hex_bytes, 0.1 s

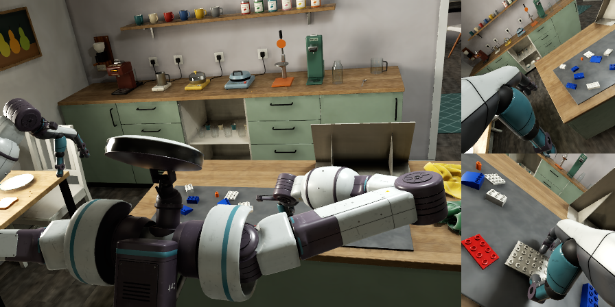R 97 940 1334, 0 100 0, 18 -1 98, 32, tips 23 22 140, 23 94 141, 8 55 88. L -626 567 1295, 0 100 0, -28 0 -96, 119, tips 21 14 152, 30 -130 154, 6 -130 154. Base. Camera 962, -5 42 90, 99 13 0

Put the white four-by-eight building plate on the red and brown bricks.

7DB81477D800800800DB580B8127F88008008008008007F1800800800800800800000800800800800800800800800800800800800
